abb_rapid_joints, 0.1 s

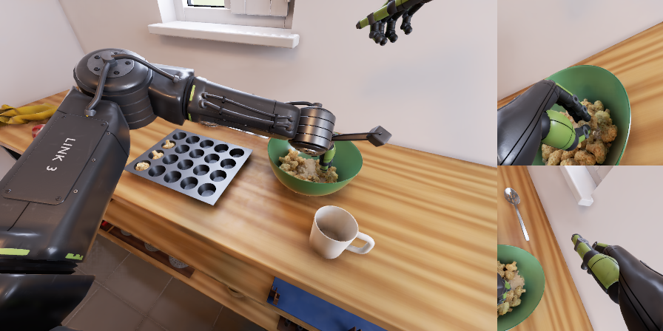R joints 121 17 -86 40 102 -84 -3, 622 -138 334, 0 -1 -100, 87 49 -1, 0, tips 64 96 80, 23 81 105, 5 84 111, -13 78 105, -32 69 91. L joints 110 13 -106 99 60 -61 98, 532 -69 83, 12 -22 -97, -99 6 -14, 5, tips 15 -35 124, 24 -52 125, 7 -58 125, -10 -42 56, -22 -42 51. Torso joints 281. Base. Head 15 42. Camera 104 21 436, 72 19 -67, 26 -97 0
T_ROB_R: MoveAbsJ [121.0,17.3,-86.1,40.0,101.9,-84.1,-2.7], vmax, fine, tool0;
T_ROB_R: g_MoveTo 0.0;
T_ROB_R: Set_thumb [64.3,96.0,79.9];
T_ROB_R: Set_index [22.9,80.7,105.2];
T_ROB_R: Set_middle [5.1,84.2,110.7];
T_ROB_R: Set_ring [-13.0,78.4,105.3];
T_ROB_R: Set_little [-31.9,68.9,90.8];
T_ROB_L: MoveAbsJ [109.8,13.5,-106.5,98.6,60.2,-61.1,98.4], vmax, fine, tool0;
T_ROB_L: g_MoveTo 4.8;
T_ROB_L: Set_thumb [15.0,-35.2,123.6];
T_ROB_L: Set_index [23.7,-51.8,124.8];
T_ROB_L: Set_middle [6.7,-58.2,125.3];
T_ROB_L: Set_ring [-9.7,-42.1,56.0];
T_ROB_L: Set_little [-21.9,-41.5,50.8];
Set_torso [280.8];
Set_base [0.0,0.0,0.0];
Set_head [15.0,42.0];

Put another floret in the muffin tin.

T_ROB_R: Set_thumb [64.3,95.2,79.3];
T_ROB_R: Set_index [22.9,80.8,105.2];
T_ROB_R: Set_middle [5.1,84.4,110.8];
T_ROB_R: Set_ring [-13.0,78.6,105.3];
T_ROB_R: Set_little [-31.9,69.0,90.9];
T_ROB_L: g_MoveTo 0.0;
T_ROB_L: Set_thumb [15.5,-44.0,120.8];
T_ROB_L: Set_index [22.6,-48.2,122.9];
T_ROB_L: Set_middle [6.2,-51.4,122.2];
T_ROB_L: Set_ring [-9.8,-41.6,56.3];
T_ROB_L: Set_little [-21.3,-40.8,51.2];
Set_base [0.1,0.2,0.0];
Set_head [14.8,42.0];
